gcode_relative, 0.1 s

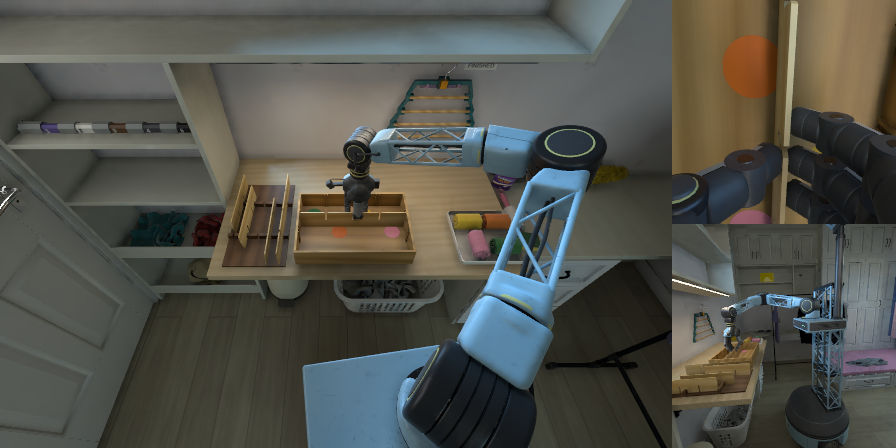R 694 22 74, -3 0 -100, 99 -14 -3, 0, tips 0 -12 175, 30 9 177, 0 10 177, -30 10 177. Base. Camera 15 192 884, 62 -9 -78, -14 -99 0

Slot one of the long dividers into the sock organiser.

G91 G1 X-0.3 Y0.0 Z0.6
M100 (thumb) 0.0 -4.5 1.5
M100 (index) 0.0 2.5 0.5
M100 (middle) 0.0 2.5 0.5
M100 (ring) 0.0 2.5 0.5
